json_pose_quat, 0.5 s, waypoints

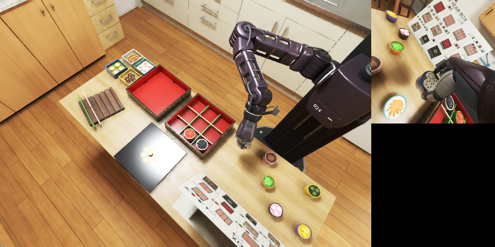R 443 -97 134, 0 0 -100, 80 60 0, 33, tips 12 8 104, 13 68 105, 5 38 53, -8 35 47, -18 35 43. Base. Camera 824 19 879, -27 -38 -89, -83 56 2
{"arm": {"position": [0.443, -0.097, 0.134], "rotation": [0.000, -0.446, -0.895, -0.001], "gripper": 0.033, "thumb": [0.012, 0.008, 0.104], "index": [0.013, 0.068, 0.105], "middle": [0.005, 0.038, 0.053], "ring": [-0.008, 0.035, 0.047], "little": [-0.018, 0.035, 0.043]}, "base": [0.000, 0.000, 0.000]}

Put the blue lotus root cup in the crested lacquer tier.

{"arm": {"position": [0.523, -0.223, 0.134], "rotation": [0.000, -0.692, -0.722, -0.002], "gripper": 0.017, "thumb": [0.014, 0.021, 0.104], "index": [0.014, 0.056, 0.104], "ring": [-0.009, 0.034, 0.048], "little": [-0.018, 0.035, 0.042]}}
